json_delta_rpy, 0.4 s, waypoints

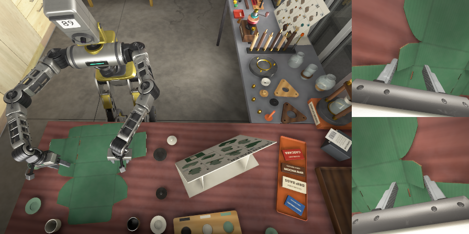R 601 -212 66, 8 25 -96, 1 -97 -25, 62. L 603 94 66, 7 -25 -97, -2 -97 25, 59. Base. Camera 865 390 1014, -46 2 -89, 8 100 -3

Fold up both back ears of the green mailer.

{"right": {"position": {"x": -0.2, "y": 39.7, "z": 26.6}, "rotation": {"roll": 11.8, "pitch": 0.1, "yaw": 1.2}, "grip": 0.37}, "left": {"position": {"x": -0.9, "y": -38.9, "z": 25.9}, "rotation": {"roll": -11.8, "pitch": 0.1, "yaw": -0.8}, "grip": 0.37}}
